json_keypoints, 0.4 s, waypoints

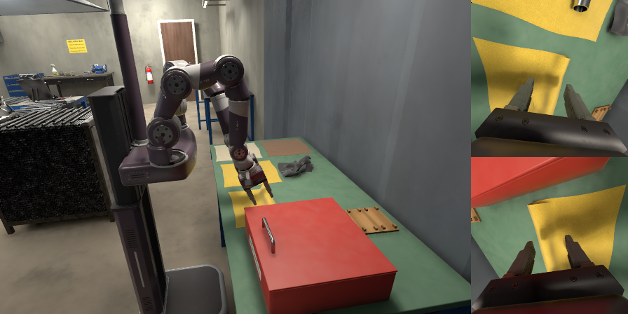R 389 -192 72, 39 -1 -92, -92 2 -39, 60. L 390 -71 71, 38 0 -92, 92 -2 38, 60. Base. Camera 182 -1056 631, 12 91 -40, 99 -14 -4
{"right": {"points": [342.8, -191.1, 182.9, 426.1, -193.2, 87.7, 352.3, -191.7, 56.7]}, "left": {"points": [343.5, -71.1, 181.7, 426.5, -72.1, 86.2, 352.6, -70.5, 55.5]}, "base": [0.0, 0.0, 0.000]}

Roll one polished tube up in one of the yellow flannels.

{"right": {"points": [373.2, -192.1, 190.8, 440.7, -193.5, 83.8, 362.9, -191.7, 64.7]}, "left": {"points": [374.1, -72.2, 189.2, 442.0, -72.3, 82.5, 364.3, -71.2, 63.0]}}
